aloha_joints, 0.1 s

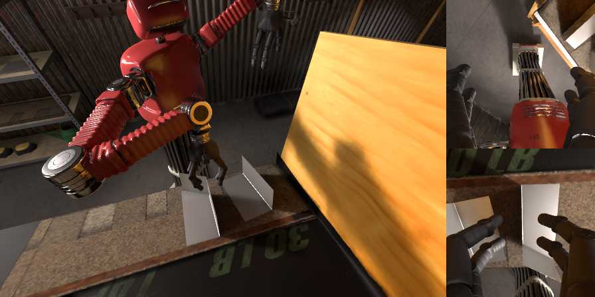R joints 99 64 -87 131 -104 105 18, 427 -332 1279, 30 -30 -90, -71 -70 0, 46, tips 18 -31 147, 18 31 146, -18 31 146, -18 -31 146. L joints 132 30 -93 92 -53 106 -24, 411 121 1505, 0 0 -100, 0 -100 0, 126, tips 18 74 147, 18 -74 147, -18 -74 147, -18 74 147. Torso joints 655. Camera 650 -603 1852, -34 55 -76, 87 50 -2
[2.300, 0.528, -1.630, 1.608, -0.918, 1.843, -0.417, 1.00, 0.018, 0.074, 0.147, 0.018, -0.074, 0.147, -0.018, -0.074, 0.147, -0.018, 0.074, 0.147, 1.729, 1.121, -1.514, 2.279, -1.813, 1.825, 0.313, 0.36, 0.018, -0.031, 0.147, 0.018, 0.031, 0.146, -0.018, 0.031, 0.146, -0.018, -0.031, 0.146, 0.655]

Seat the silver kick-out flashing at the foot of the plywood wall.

[2.300, 0.528, -1.630, 1.608, -0.918, 1.843, -0.417, 1.00, 0.018, 0.074, 0.147, 0.018, -0.074, 0.147, -0.018, -0.074, 0.147, -0.018, 0.074, 0.147, 1.719, 1.126, -1.519, 2.280, -1.824, 1.816, 0.312, 0.36, 0.018, -0.029, 0.147, 0.018, 0.030, 0.147, -0.018, 0.030, 0.147, -0.018, -0.030, 0.147, 0.655]
